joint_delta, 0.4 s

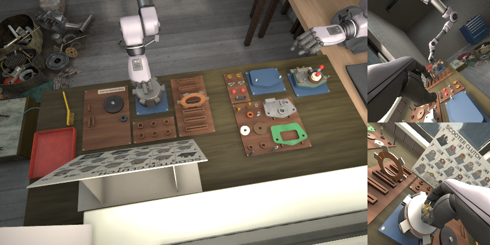R joints -27 16 108 11 -43 5, 330 -342 98, 1 0 -100, 100 3 1, 21, tips 15 29 124, 22 65 125, 5 65 125, -12 41 59, -27 38 54. L joints -8 34 101 100 -85 -87, 327 234 196, 0 -50 -86, 0 86 -50, 16, tips 15 -25 124, 22 -68 126, 5 -44 75, -11 -40 67, -27 -38 60. Torso joints 684. Base. Camera 835 -276 814, -41 6 -91, 16 99 0

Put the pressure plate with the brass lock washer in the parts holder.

R474569565519468558485t501514496i499493499m500493498r500501498l500501498 L500499500499500500499t500499500i500500500m500500500r500500500l500500500
